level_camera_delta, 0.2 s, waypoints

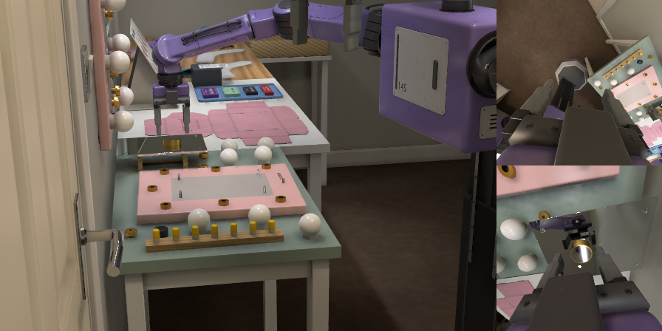R -214 562 2061, 0 100 0, -99 0 -15, 64. L 121 208 1299, 0 100 0, -73 0 68, 94. Base. Camera 662, -1 31 95, 100 2 0

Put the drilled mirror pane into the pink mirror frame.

R498507506500499501500 L500500500 B500500500
